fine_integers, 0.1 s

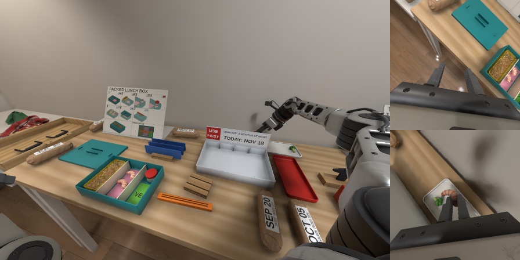R 445 -677 935, 54 11 -84, 20 -98 0, 13. L 587 266 1010, 53 -15 -84, -27 -96 0, 49. Base. Camera 116 -49 1293, 73 -47 -49, -54 -84 0
44470,-67702,93516,-29437,-3036,-8793,1288,58693,26603,100981,29113,-4011,8642,4873,0,0,0

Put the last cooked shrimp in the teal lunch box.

44603,-66630,98417,-29174,-3913,-8716,1226,58714,26585,100965,29113,-4013,8636,4873,21,-1,-2
